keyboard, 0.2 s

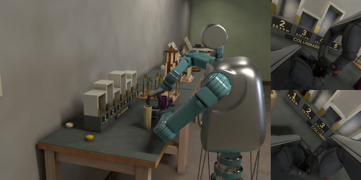R 123 546 1715, 0 100 0, -97 0 24, 30, tips 14 22 124, 21 67 125, 4 67 125. L 122 585 1713, 14 37 92, 99 1 -16, 31, tips 16 -21 124, 21 -68 126, 4 -68 124. Base. Camera 612, 0 25 97, 100 -1 0

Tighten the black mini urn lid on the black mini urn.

R> x15 thumb -1 -10 4 index 0 7 3 middle 0 4 1 L> x15 thumb -2 11 4 index 1 -8 3 middle 0 -3 1
